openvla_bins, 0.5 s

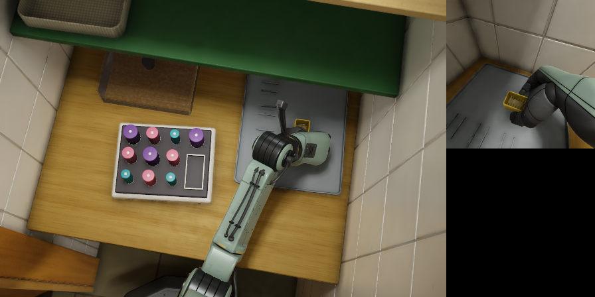R 202 -36 1437, -12 -19 97, 97 17 15, 30, tips 19 22 149, 20 91 150, 8 52 90, -14 49 80. Base. Camera 2273, 0 -26 -97

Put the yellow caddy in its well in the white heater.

128 127 131 128 128 128 14 128 132 128 128 122 128 128 128 128 128 128 128 128 128 128
